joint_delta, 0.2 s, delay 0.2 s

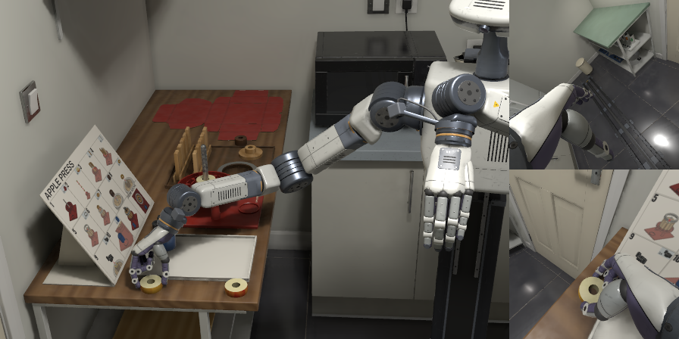R joints -8 47 38 69 47 -51 29, 420 -755 20, 38 19 -91, 45 -89 0, 32, tips 16 14 124, 15 78 125, 6 44 67, -10 41 59, -21 40 54. L joints 102 1 -69 68 59 -98 61, 621 -71 417, 0 0 -100, -100 0 0, 96, tips 15 12 123, 21 -106 124, 4 -106 125, -13 -107 122, -28 -104 102. Torso joints 720. Base. Camera 1675 -29 1059, -84 -29 -46, -31 95 -4

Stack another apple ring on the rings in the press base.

R440508570574514443517486t501515498i501485498m500501497r500501497l500501498 L500501500502500499501500 B500500500
